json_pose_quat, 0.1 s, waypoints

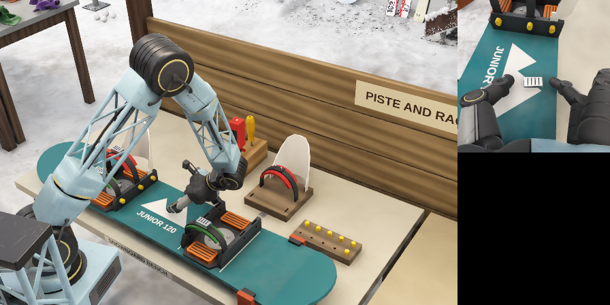R 555 -101 83, 14 73 -66, 98 -18 1, 70, tips 0 -52 176, 30 121 160, 0 41 178, -30 125 157. Base. Camera -652 -810 1239, 75 33 -58, 36 -93 -6
{"arm": {"position": [0.555, -0.101, 0.083], "rotation": [0.259, -0.701, -0.584, -0.317], "gripper": 0.070, "thumb": [0.000, -0.052, 0.176], "index": [0.030, 0.121, 0.160], "middle": [0.000, 0.041, 0.178], "ring": [-0.030, 0.125, 0.157]}, "base": [0.000, 0.000, 0.000]}

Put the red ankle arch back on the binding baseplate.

{"arm": {"position": [0.555, -0.101, 0.105], "rotation": [0.223, -0.719, -0.600, -0.270], "gripper": 0.063, "thumb": [0.000, -0.045, 0.176], "index": [0.030, 0.126, 0.156], "ring": [-0.030, 0.124, 0.158]}}
